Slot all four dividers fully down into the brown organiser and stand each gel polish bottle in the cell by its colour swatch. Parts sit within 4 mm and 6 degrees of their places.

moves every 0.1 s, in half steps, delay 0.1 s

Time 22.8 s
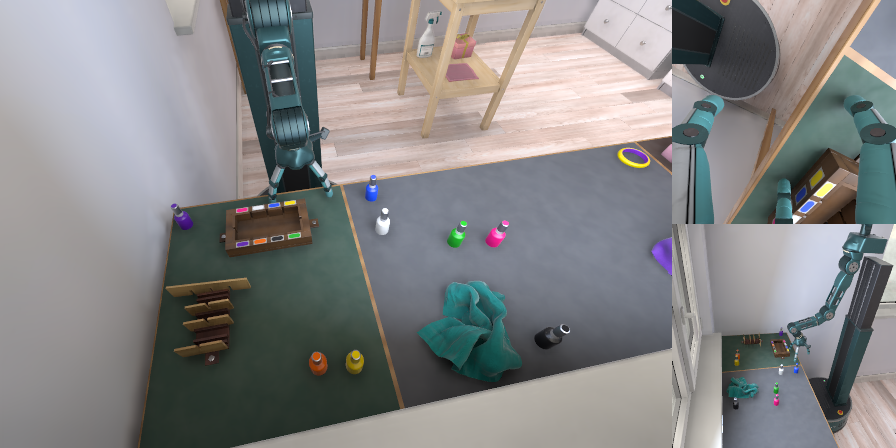C554 R473653390500600500517500401148t500416653i573542653m427542653e463568432

hold
Rt500506500i495497500m505497500
R499496504498502499500t500512500i490494500m510494500
R499492502494506498500i490494500m510494500
R499488502490512497500t500509500i491495500m509495500
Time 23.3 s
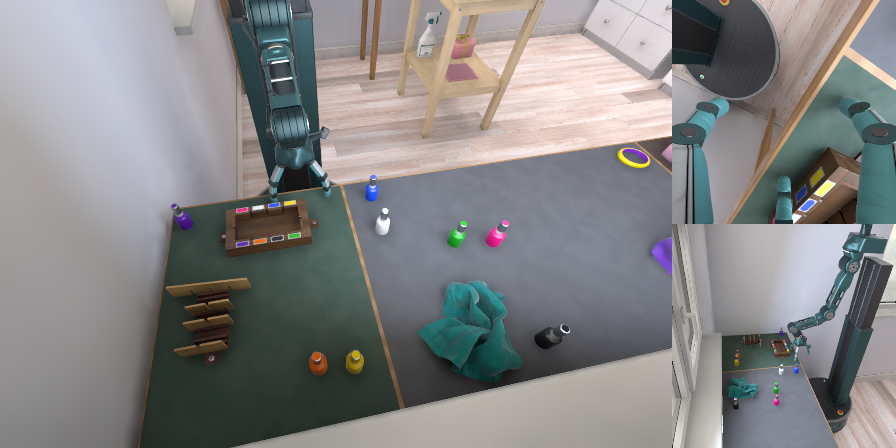C554 R473652390500600499516499401135t500424653i566538653m434538653e463568432

R499480504485518496500t500506500i491495500m509495500
R498472508481524493500t500505500i491495500m509495500
R497464510480528491500t500505500i491495500m509495500
R497458510478532490500t500507500i491495500m509495500
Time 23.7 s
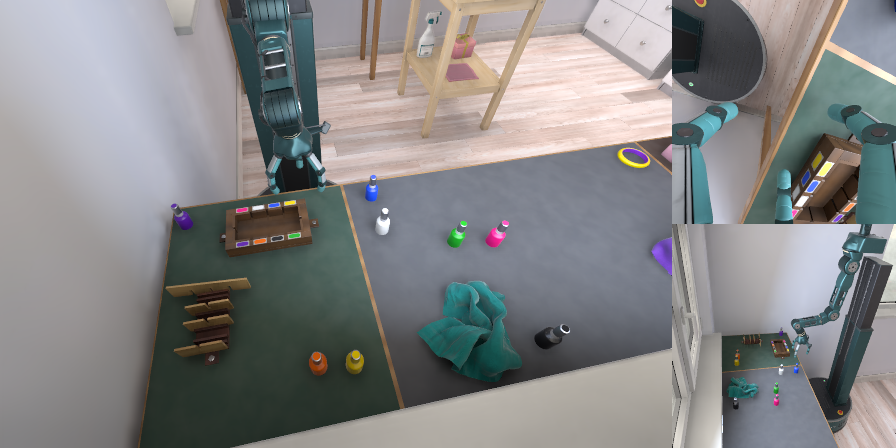C554 R473647391503599488502488401113t500433653i555532653m445532653e461570441

R496456507480534489500t500508500i490495500m510495500
R493458504485536486500t500508500i490494500m510494500
R489462501491538485500t500508500i490494500m510494500
R486468498495538486500t500508500i490494500m510494500
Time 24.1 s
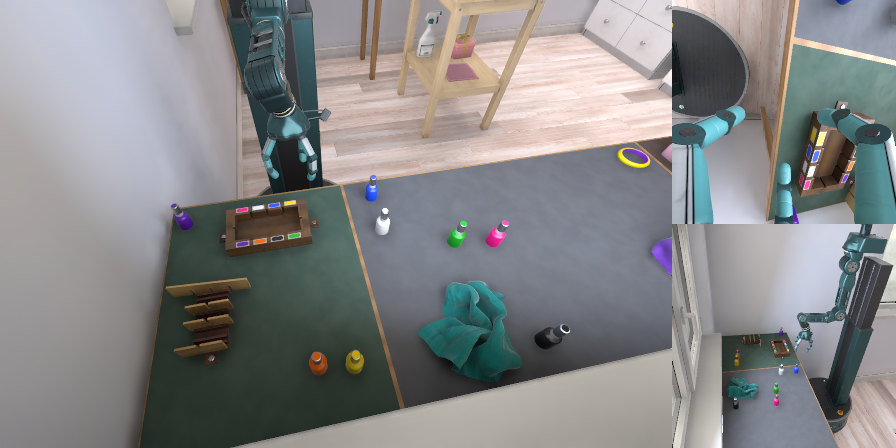C554 R472639392507596475476477406091t500442653i544525653m456525653e458570454

R481476495498538485500t500508500i490494500m510494500
R477484494500538484500t500508500i489494500m511494500
R475488491500538484500t500511500i489494500m511494500
R473492491498538483500t500512500i489493500m511493500
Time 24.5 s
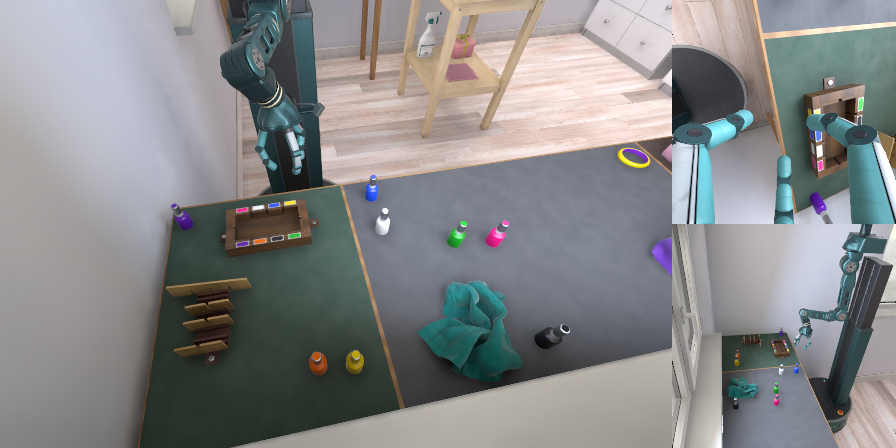C554 R468634391510595471449480416066t500451653i532519653m468519653e459570458

R471492490498538485500t500512500i489493500m511493500
R473492491498540485500t500513499i488493499m512493499
R473490491500540485500t500513499i494497499m506497499
R473490491500540485500t500513500i495497500m505497500
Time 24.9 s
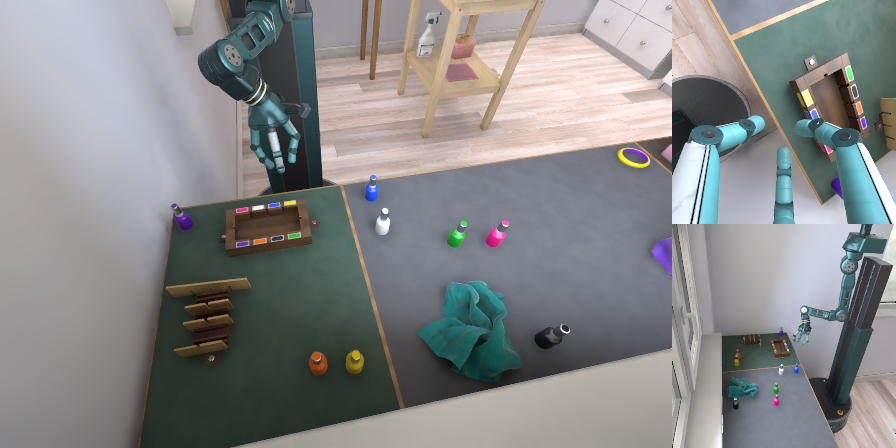C554 R462632389512594467426486434035t500467653i519511653m481511653e461570459

R472490489500538485500t500512500
R474492489499538487500t500502499i495497498m505497498
R474492489501540490500t500510495i484491491m516491491
R473490491501540490500t500501500i499499499m501499499
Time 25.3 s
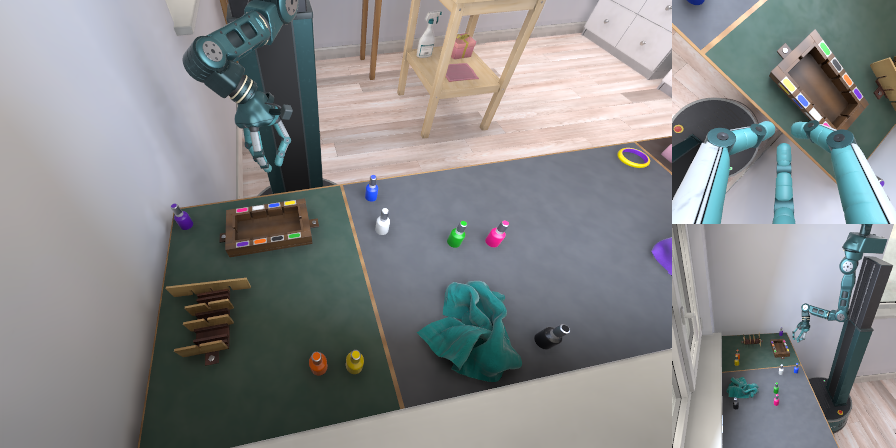C554 R457630387512593464410494457021t500478652i515509652m485509652e462570459

R473490491501540490500t500509498i492496497m508496497
R473490491501540490500t500513495i488493493m512493493
R474492489500540492500t500498502i506503503m494503503
R474492489502540494500t500495503
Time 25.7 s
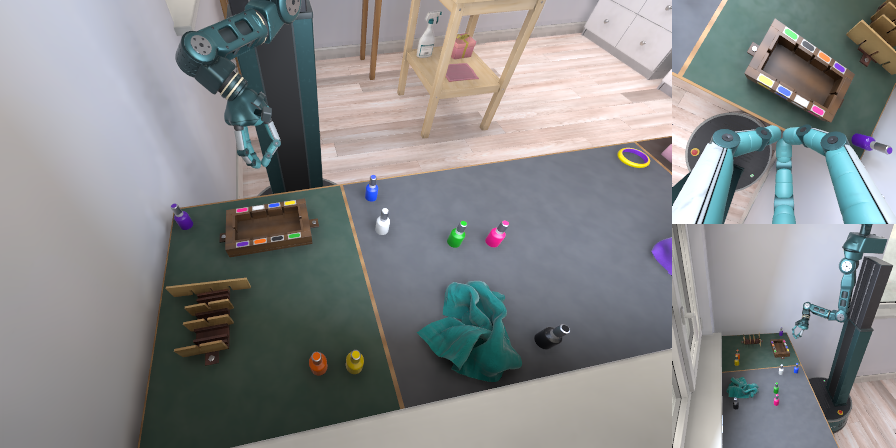C554 R451628385508592462401502484000t500490648i506504648m494504648e464570459

R475490491502542494500
R475490491500542494500
R473490491499542496500
R474490489501542496500
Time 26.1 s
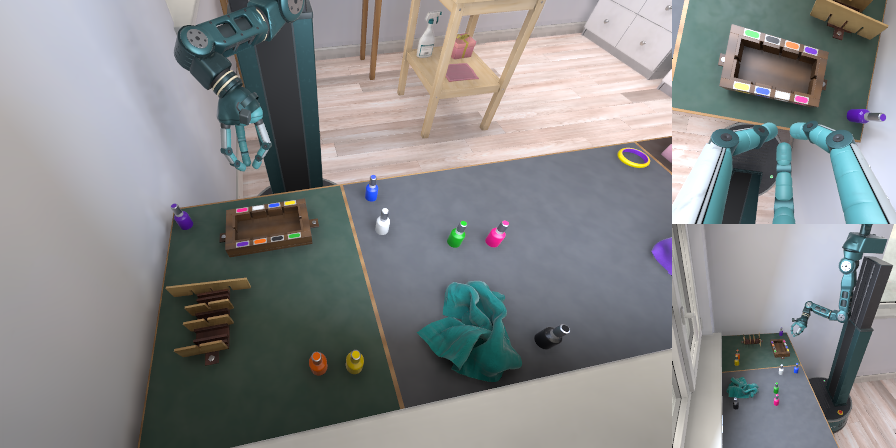C554 R445626383501592461401506514019t500482652i515509652m485509652e466569461

R474490489501540498500
R474490489501540498500
R476492490500542500500
R476490490500542500500
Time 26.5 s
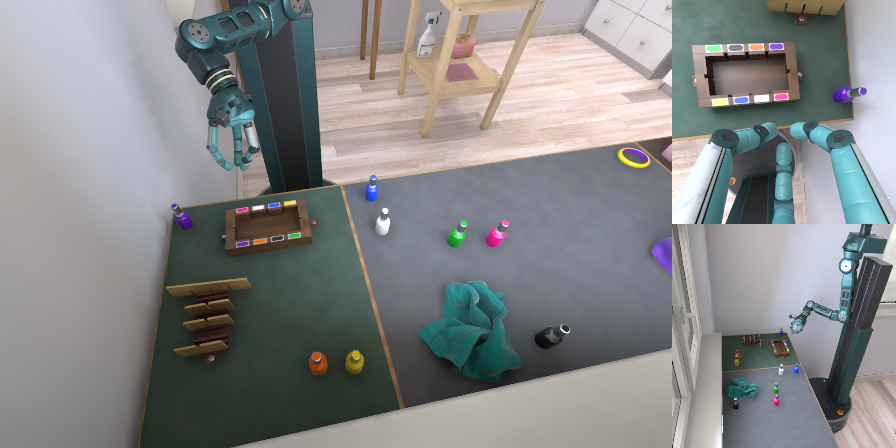C554 R440624380491593463409508541019t500482652i515509652m485509652e467569462

R476490490499542502500
R474490489499542502500
R476490490501542502500
R474490489501542502500
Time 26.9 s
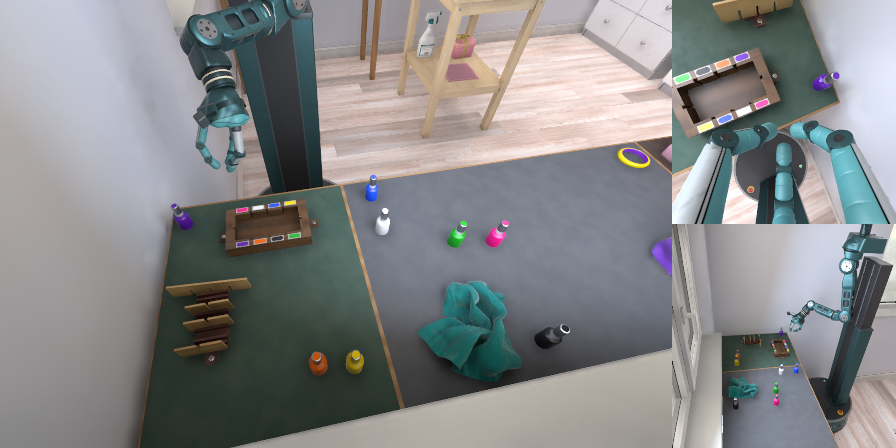C554 R434622378480593468426507567019t500482652i515509652m485509652e467569465

R474490487501540504500
R474490487500540506500
R476492490502542507500
R476492490503542505500
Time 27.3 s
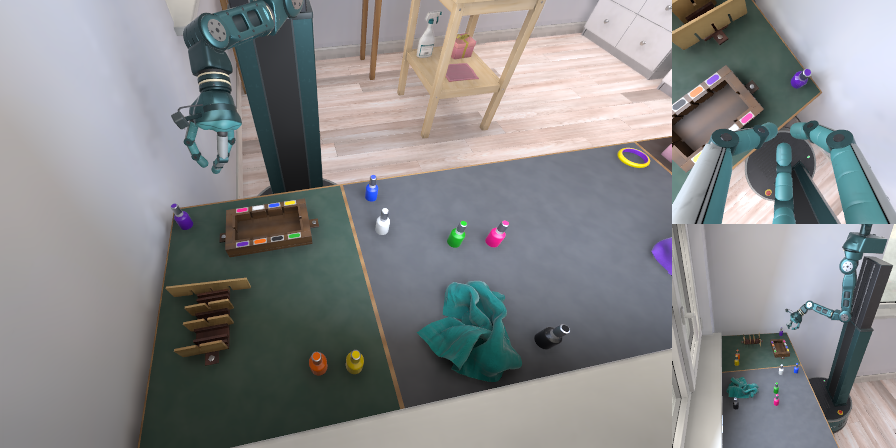C554 R429620376469592476448504585019t500482652i515509652m485509652e465569465

R478492490503540505500
R480492491503538505500
R486494492503534505500
R489496493501528504500
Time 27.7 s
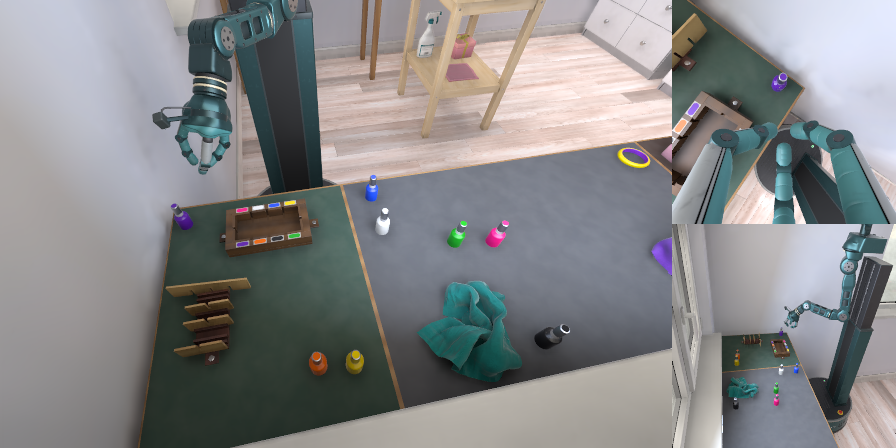C554 R424619375461591488473501596019t500482652i515509652m485509652e462570462

R493498496501518502500
R496498499501510502500
hold
R499500502500502500500
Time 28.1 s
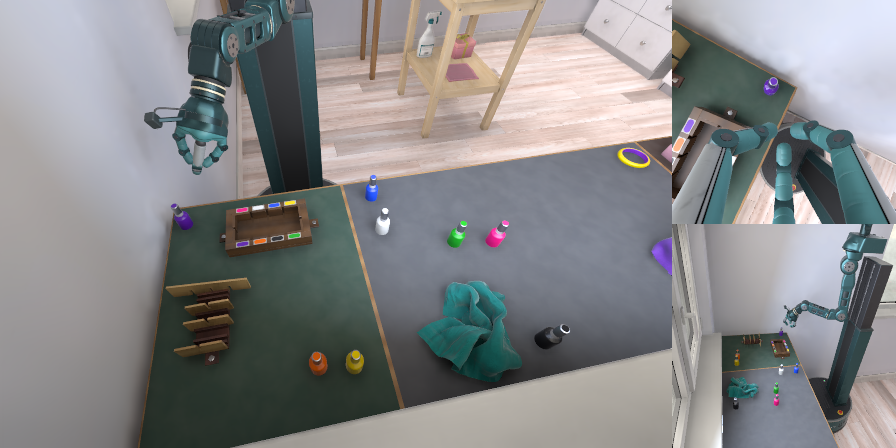C554 R423618374458591494485500599019t500482652i515509652m485509652e461570459

hold
hold
hold
B500500504
B500500514
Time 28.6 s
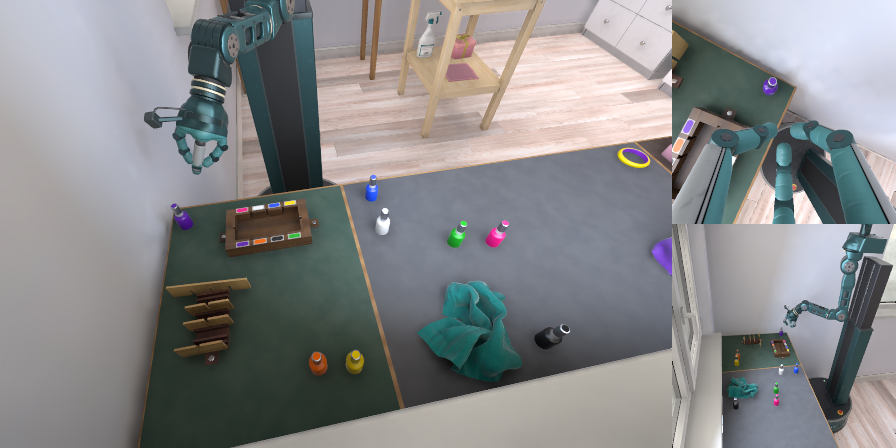C554 R423618374458591494485500599019t500482652i515509652m485509652e461570459

B500500529
R502500499 B500500544
B500500557
B500500567
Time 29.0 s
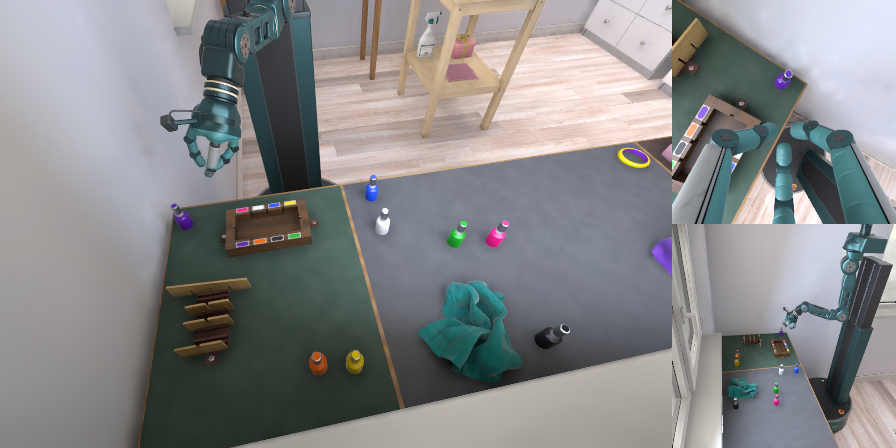C554 R431618371459591490476500597019t500482652i515509652m485509652e462570459

R502500501 B500500574
R502500501500498500500 B500500577
B500500579
R500500500 B500500577
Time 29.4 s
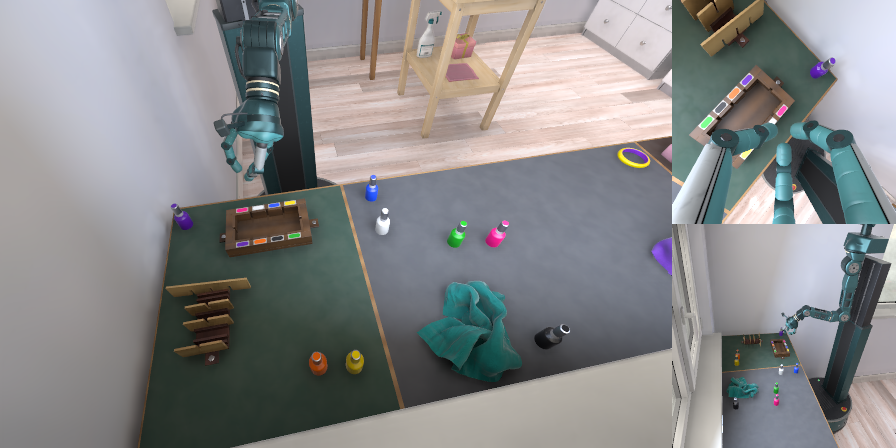C554 R453618369462591482456500590019t500482652i515509652m485509652e464570461

B500500572
B500500563
B500500553
B500500540
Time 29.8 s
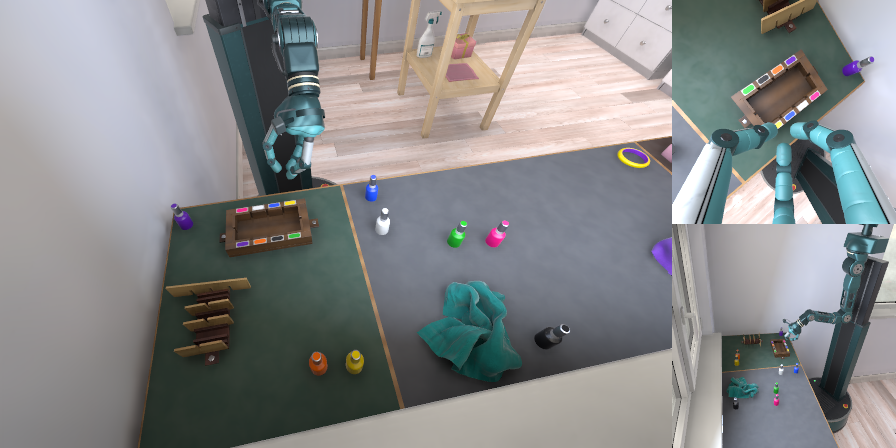C554 R473618370466591474439500579019t500482652i515509652m485509652e466570463

R499500499 B500500526
R497500500 B501500511
R497500500500502500500 B509500499
B524500491
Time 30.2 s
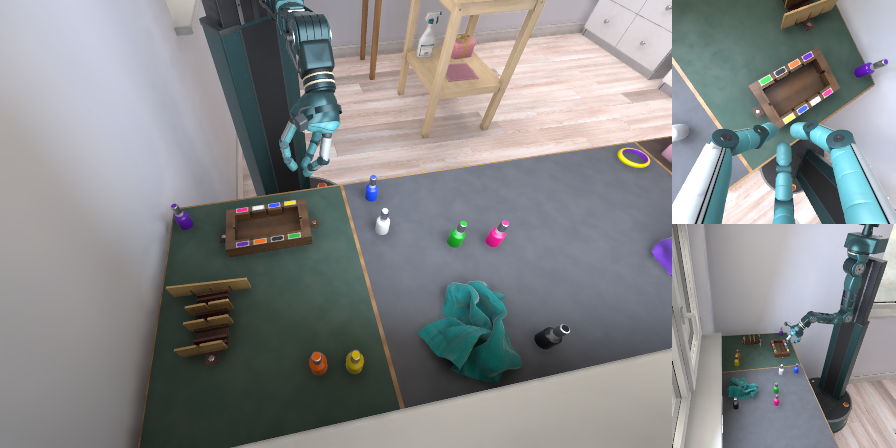C554 R480618371468591472434500575019t500482652i515509652m485509652e466570464

B540499486
B551499483
B555499483
B552499485
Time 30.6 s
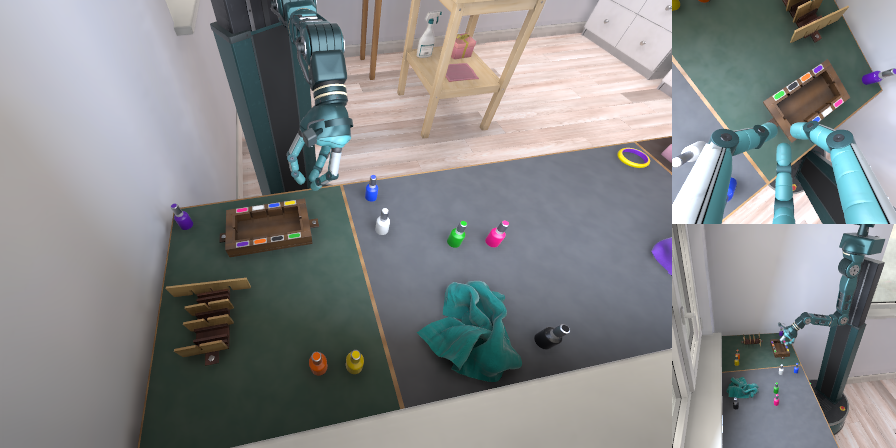C554 R486618358467591474438500578019t500482652i515509652m485509652e475570453

B542499487
B526500492
hold
hold
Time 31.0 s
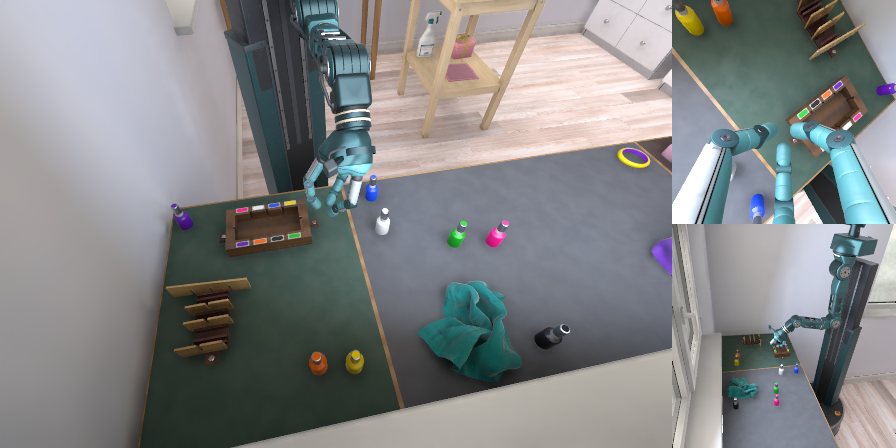C554 R493619345466591475440499580019t500482652i515509652m485509652e486570439

hold
hold
hold
R503502494
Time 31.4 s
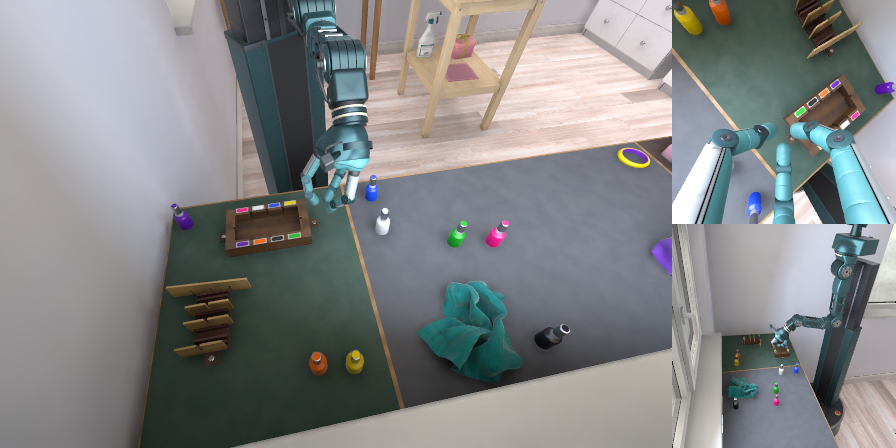C554 R492618347466591475440500580019t500482652i515509652m485509652e486570439

hold
hold
hold
E495500
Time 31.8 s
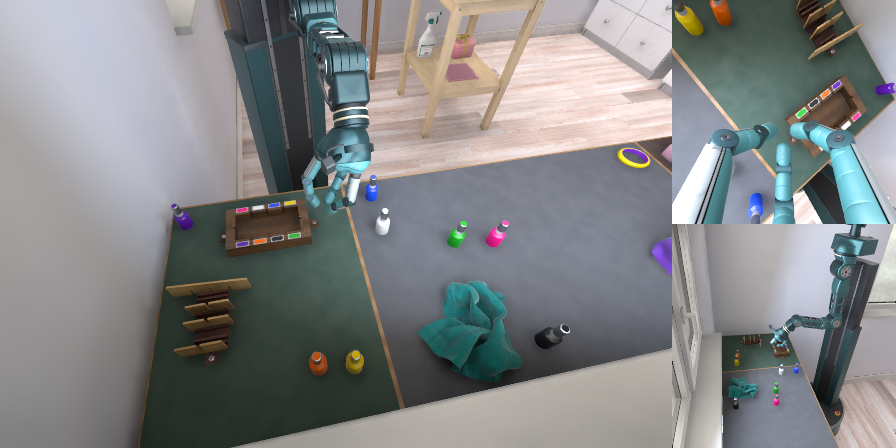C554 R492618346466591475440500580019t500482652i515509652m485509652e486570439

E474500
E441500
E407500
E383500
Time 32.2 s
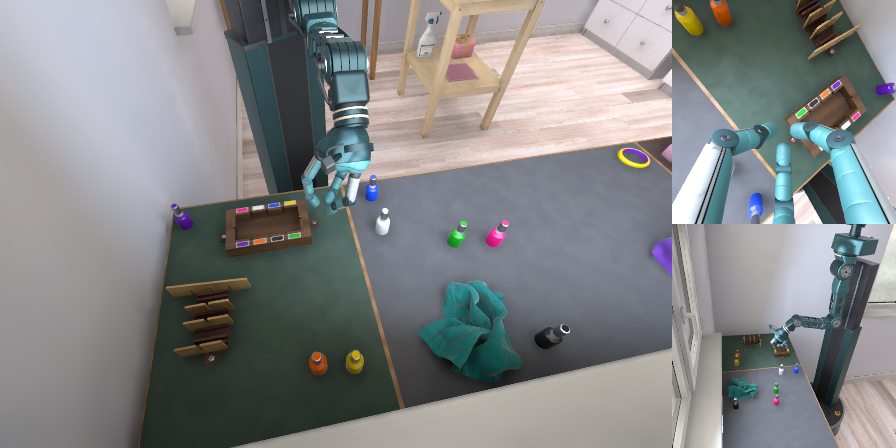C554 R493618346466591475440500580019t500482652i515509652m485509652e486570439

E377500
E391500
E422500
hold
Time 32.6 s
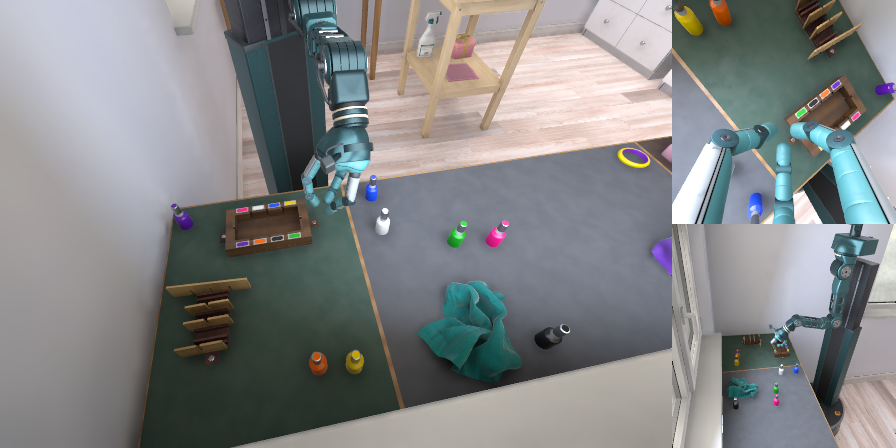C554 R492618346466591475440500580019t500482652i515509652m485509652e486570439

hold
hold
hold
hold
hold
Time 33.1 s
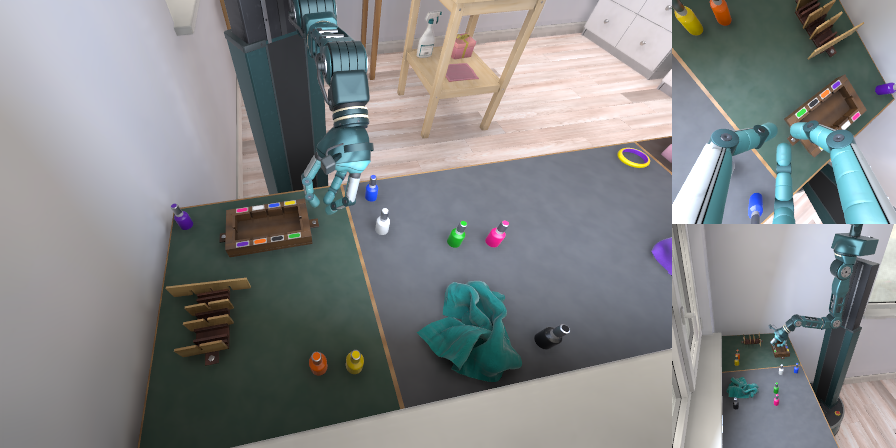C554 R492618346466591475440500580019t500482652i515509652m485509652e486570439

hold
R498500498
R494502496500502500500
R484504489500504500500
R473506481500506500500
R455510468500510500500
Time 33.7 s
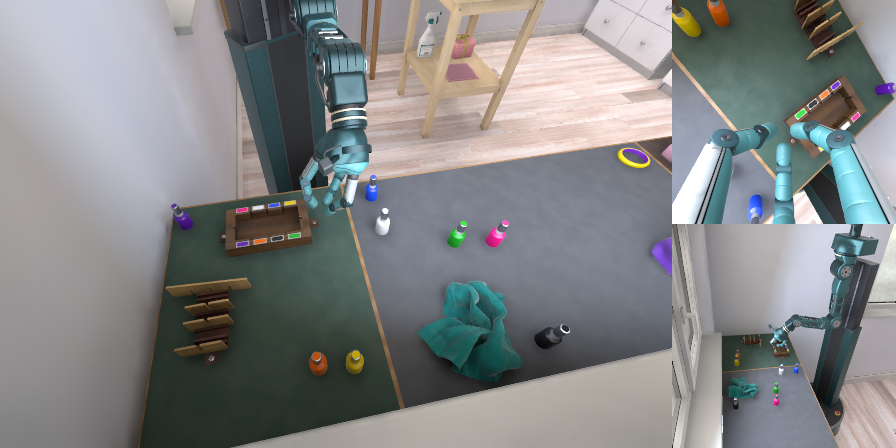C554 R491619345466591475441500581019t500482652i515509652m485509652e486570438

R442514456500514500500
R426518445500516500500
R418520441500518500500
R412522439500518500500
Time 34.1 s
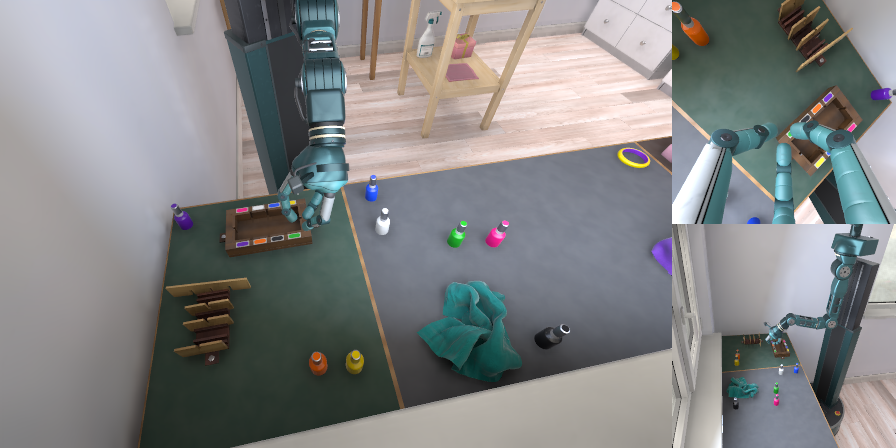C554 R480621337464591479449500586019t500482652i515509652m485509652e488570430

R414520439498518502500
R412520439498520502500
R412520437500520500500
R412520437500520500500
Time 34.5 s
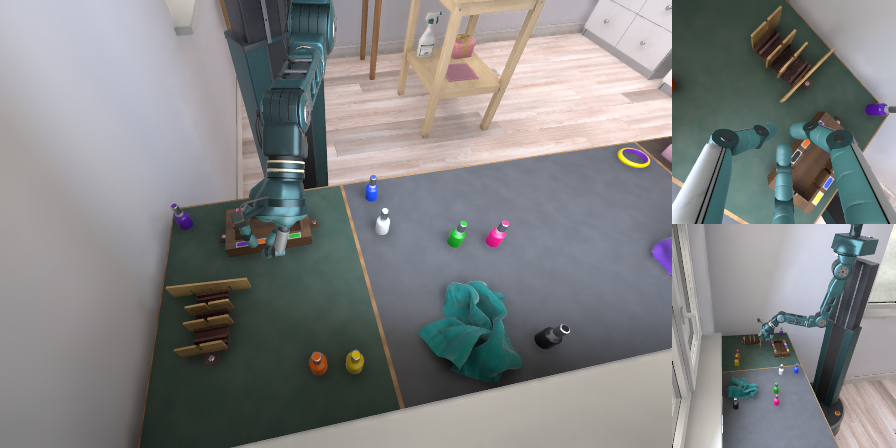C554 R462626324461591484461500592019t500482652i515509652m485509652e486569416

R416520439500518500500
R424518445498516502500
R432516452498514502500
R449512464500512500500
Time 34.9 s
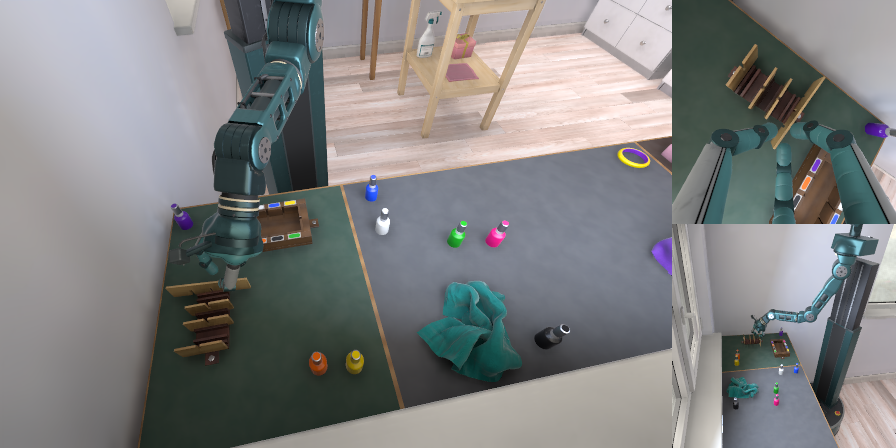C554 R444630312459591489473500596019t500482652i515509652m485509652e479563398

R463508475500508500500
R481506485500504500500
R490504494
hold
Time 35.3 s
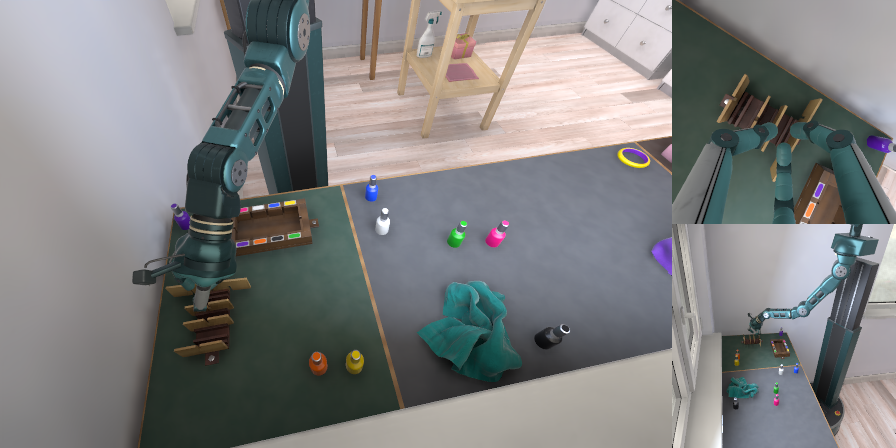C554 R436632306459591492479500598019t500482652i515509652m485509652e475557388

hold
hold
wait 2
R500510500e500510500
R500524500500502500500e500526500
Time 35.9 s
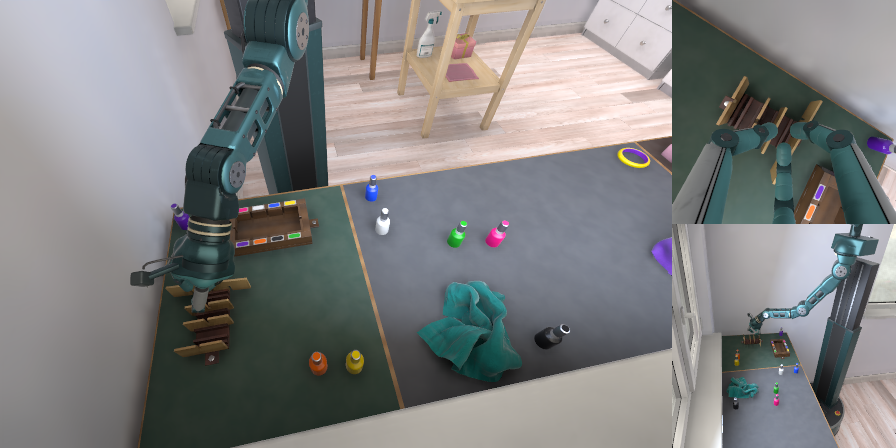C554 R435632306459591492480500598019t500482652i515509652m485509652e474557387

R500534500e502536500
R500530498e502534502
R500518500
hold
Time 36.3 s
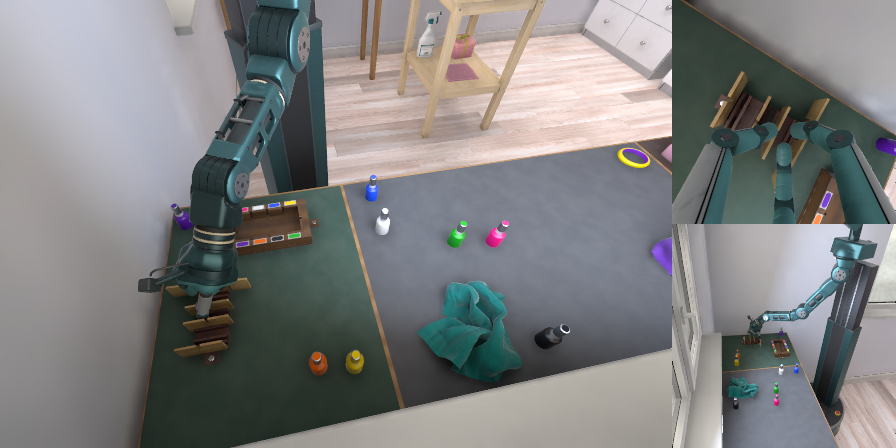C554 R435638306459591492480500598019t500482652i515509652m485509652e474563387

hold
hold
hold
R500504498
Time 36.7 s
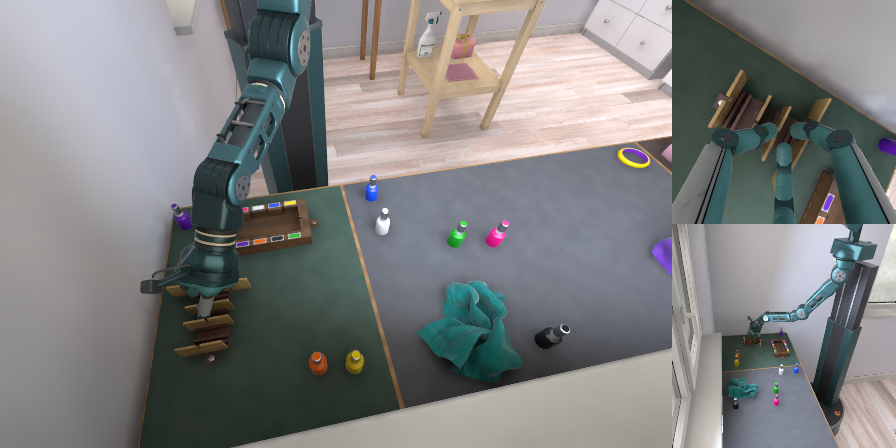C554 R435639306459591492480500598019t500482652i515509652m485509652e474564387

R502512498
R502524500
R502534500t500502500i498499500m502499500
R500530500t500504500i496498500m504498500
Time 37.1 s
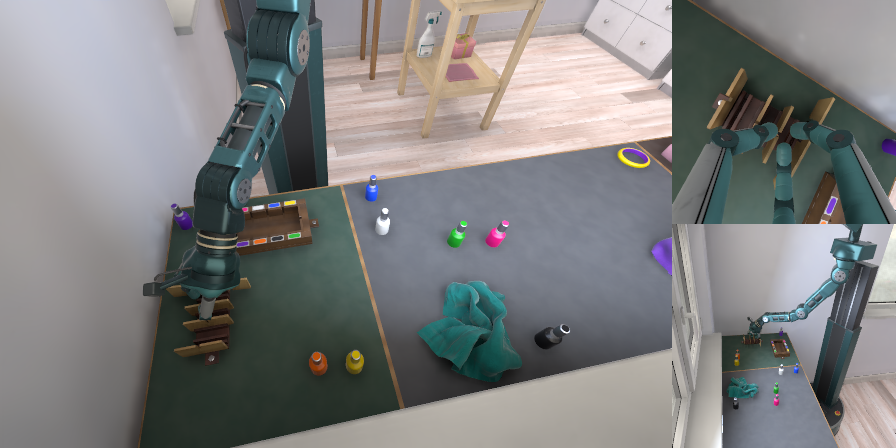C554 R436641306459591492480500598019t500482652i515509652m485509652e474563386

R500518500t500504500
Rt500504500i496498500m504498500
R500502500t500504500i496498500m504498500
Rt500504500i496498500m504498500
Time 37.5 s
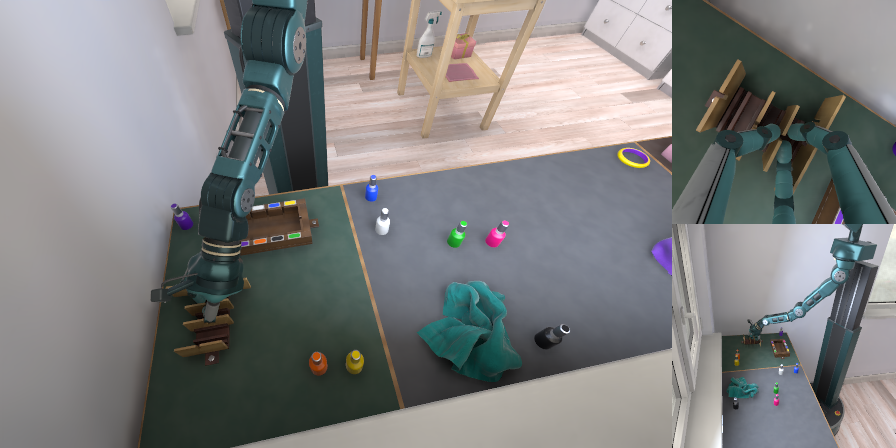C554 R436646306458591492480500598011t500486652i512507652m488507652e473560383

Rt500499500i495497500m504497500
Rt500499500i495497500m500500499
Ri495497500m499500500
Rt500509496i493496495m508495495
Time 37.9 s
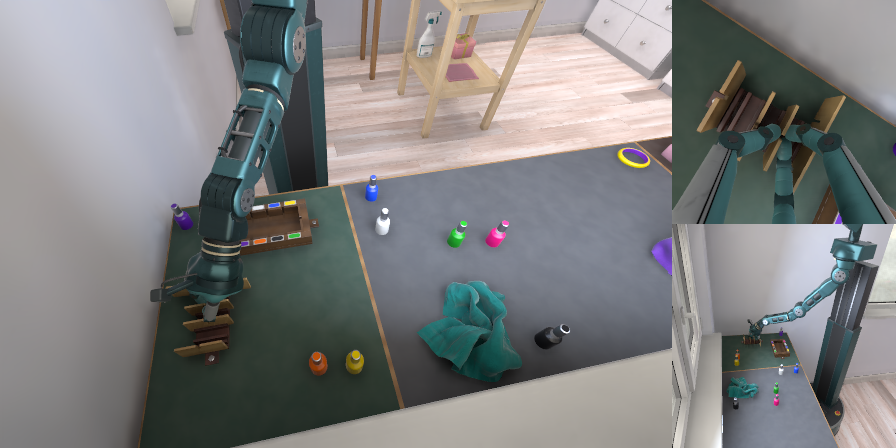C554 R436646306458591492480500598006t500486653i508505653m491505653e473560382

R500494502t500519490i482489485m521488486
R500486500t500528483i472484474m531482475
R500466500t500528482i471483473m530483473
R500448500t500526483i471483473m529483474
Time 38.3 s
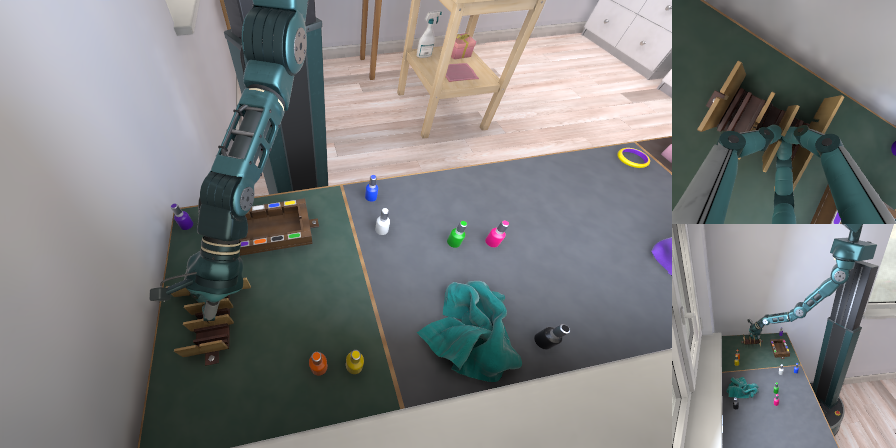C554 R436645306459591492480500598000t500488652i505503651m494503651e473561384

R502442504500498500500
R504448508500494500500
R507466514500488500500
R513486522500482500500
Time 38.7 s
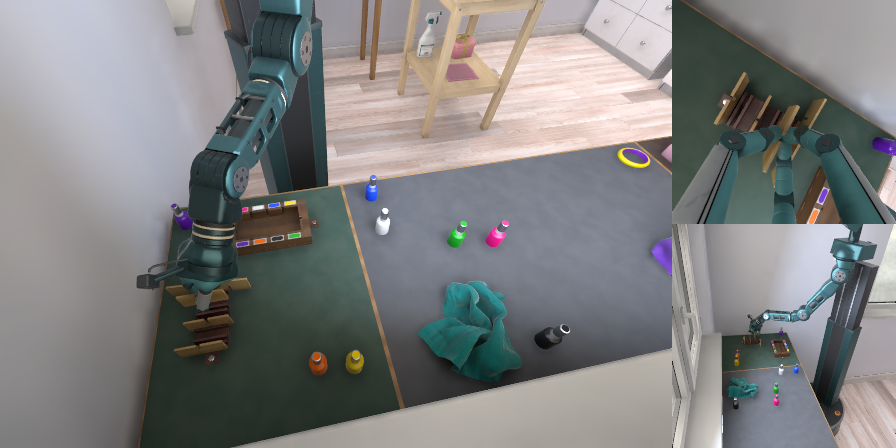C554 R436634307459591491479500598000t500489652i505503651m495503650e475565390

R517498533500474500500
R521500539500468500500
R522500543500464500500
R524500545500462500500
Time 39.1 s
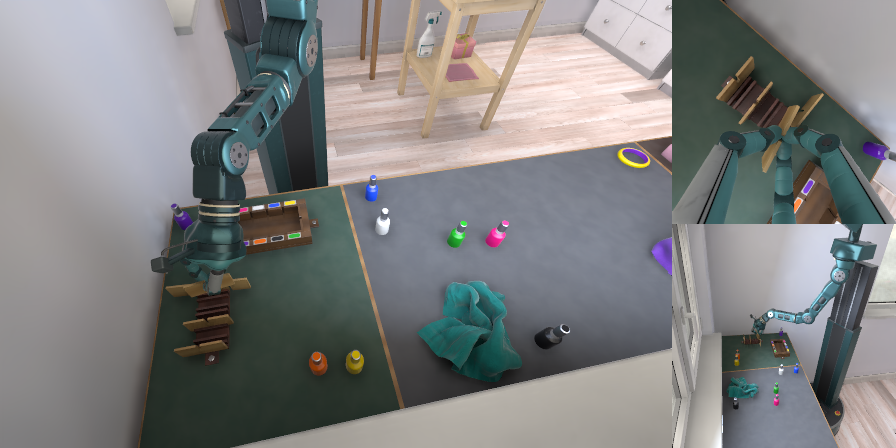C554 R439632312461591484462500593000t500489652i505503651m495503650e477570400

R524500547500462500500
R524500545500462500500
R524502545500462500500
R524502545502462500500
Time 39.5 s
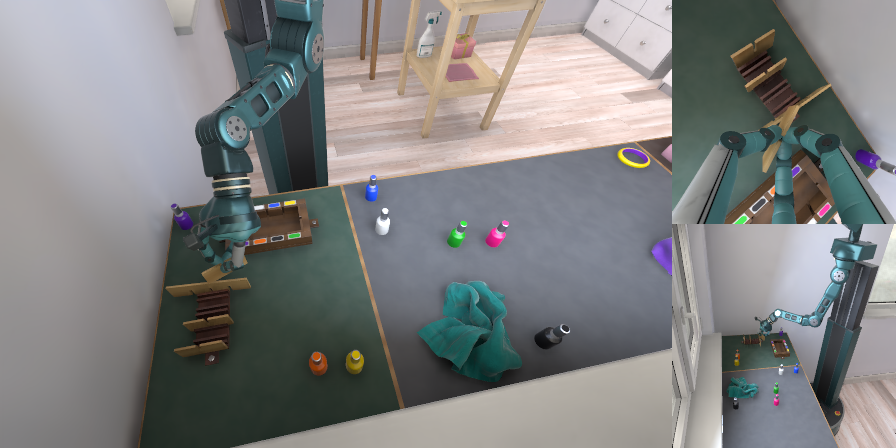C554 R445632321467591474439500579000t500489652i505503651m495503650e479574411

R522500545502462500500
R524500545500462500500
R524500547500462500500
R524500547500460500500
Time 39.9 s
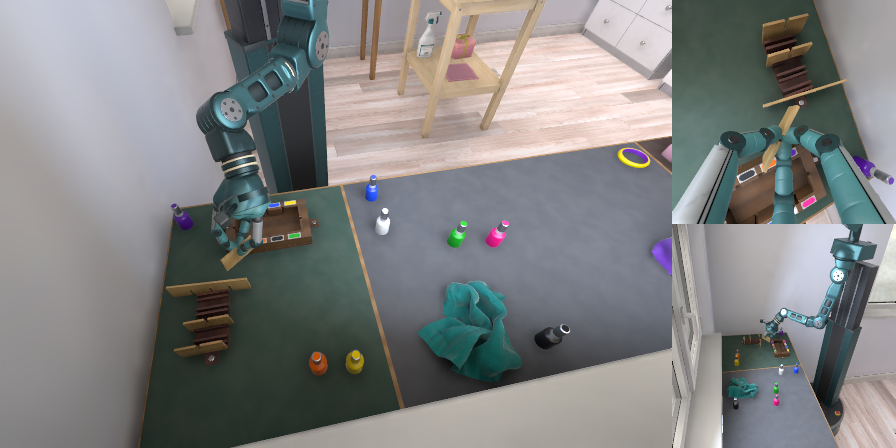C554 R450632330475591466420500560000t500489652i505503651m495503650e481576419

R522500545502460500500
R524502545502462500500
R524500543500462500500
R524500545500462498500
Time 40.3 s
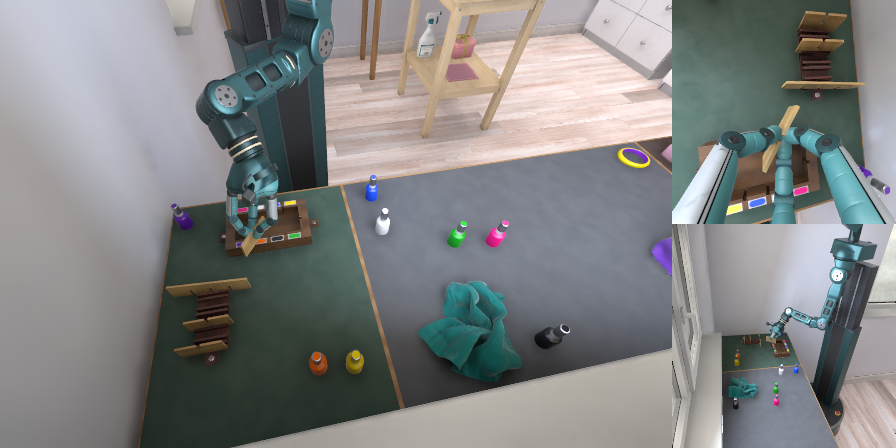C554 R455632340485590460406500535000t500489652i505503651m495503650e484576424

R522498545502462498500
R522500545502462500500
R522502543500462500500
R523502541500464500500
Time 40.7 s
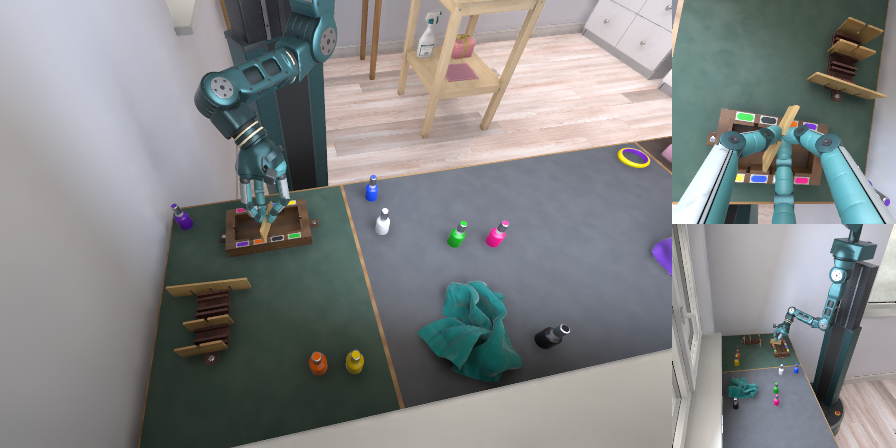C554 R460632349496591458400500509000t500489652i505503651m495503650e485577427

R519502537502470500500
R517506529502474500500
R511516520502482500500
R508526512500488500500
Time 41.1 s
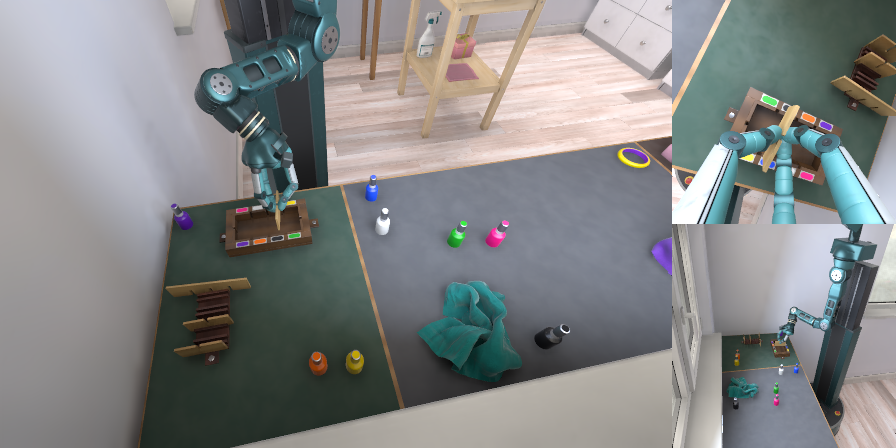C554 R465632356506591458401500486000t500489652i505503651m495503650e486577429

R504524506
R500516502
R498506500502500500500
hold
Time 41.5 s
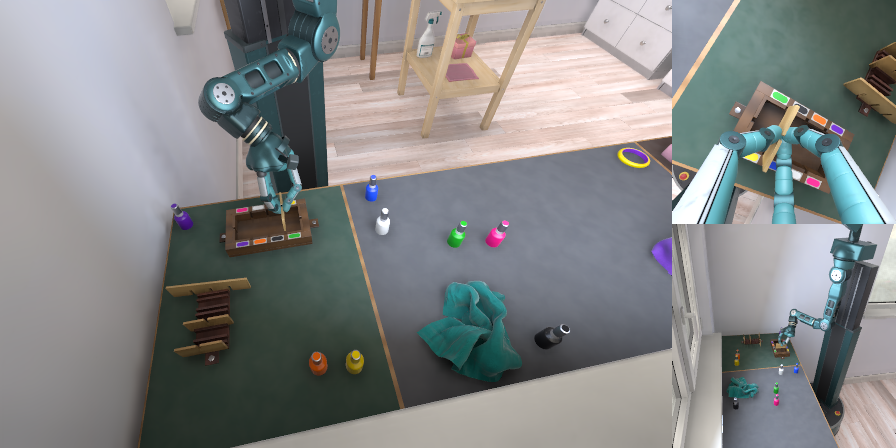C554 R466637358508590458402500481000t500489652i505503651m495503650e486577429

hold
hold
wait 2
R500502500500500498500
R498506500502500496500
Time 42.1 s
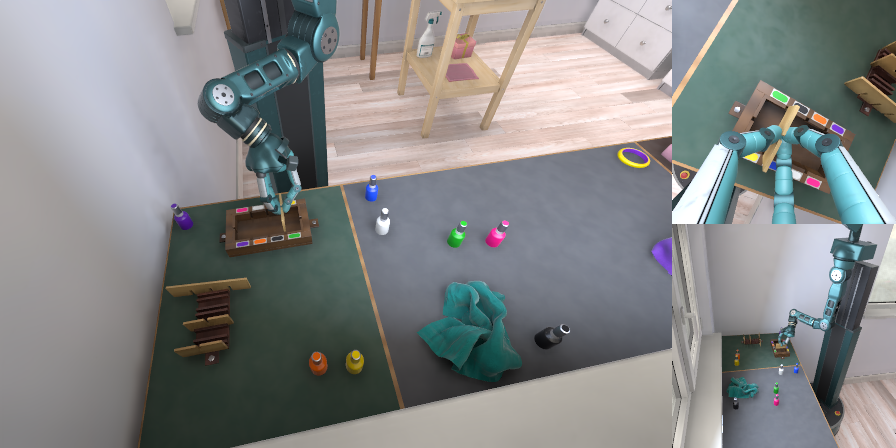C554 R466637358508591459402500481000t500489652i505503651m495503650e486577428

R498512500
R498518500
R500524500500498500500
R500526500
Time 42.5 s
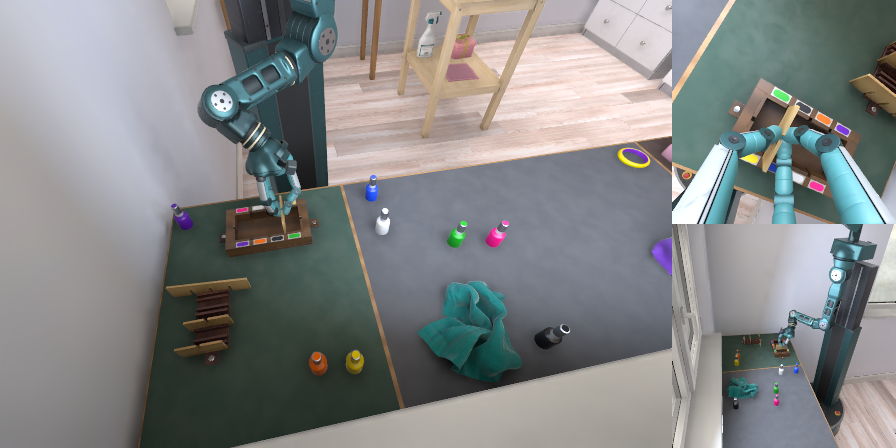C554 R465640358510591460402502480000t500489652i505503651m495503650e485577427

R500528500
R500530502
R500528502
R500522500
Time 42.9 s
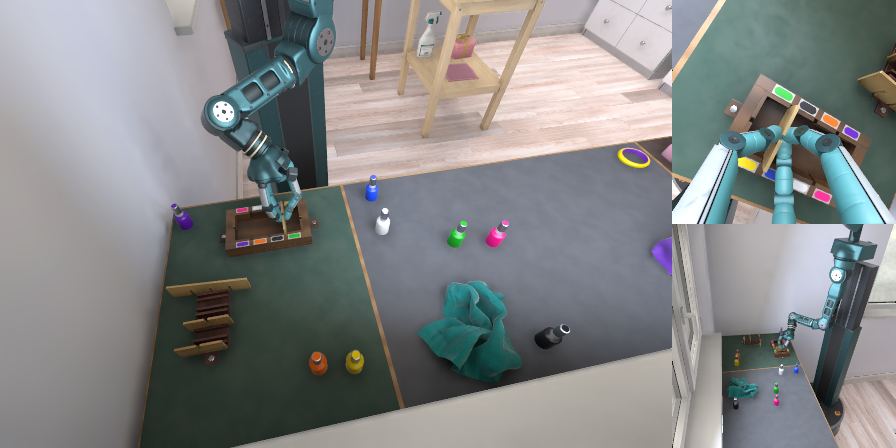C554 R465645358511591459402502480000t500489652i505503651m495503650e484577426

hold
Rm528484475
R502510500
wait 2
R502506500t500514493i484491489m516491490
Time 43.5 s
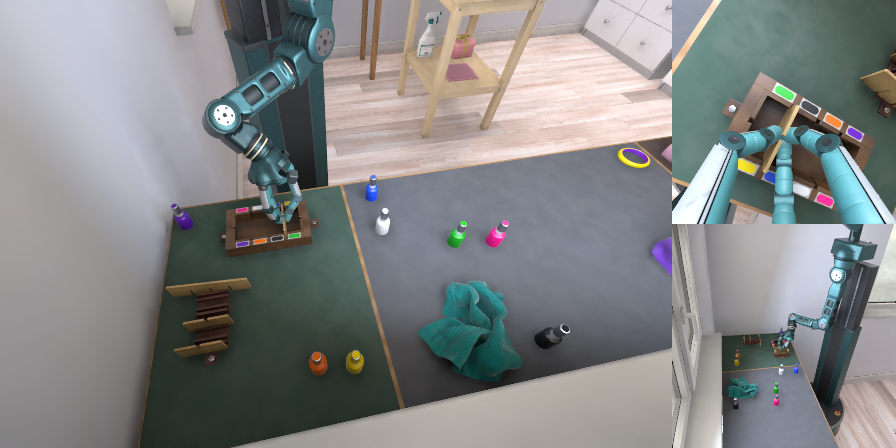C554 R465646358511591459402502480000t500489652i505503651m495503650e484576426

R502502500t500501500i499500500m501500500
Rt500499500i501500500m499500500
R500502500t500499499i501501499m499501499
Rt500499499i501501499m499501499
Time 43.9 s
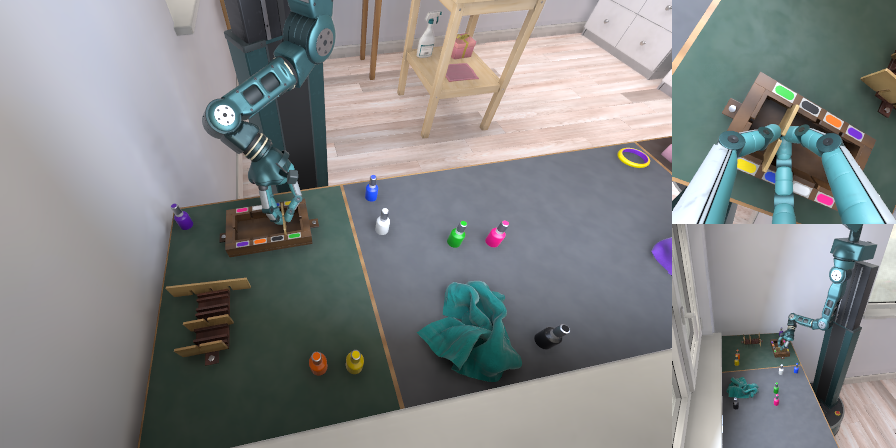C554 R465646358510591460402502480004t500487653i507504652m493504651e484577426

Rt500499499i501501499m499501499
hold
R502494500t500499500
R500480500
R500468498500502500500t500497500i504502500m496502500
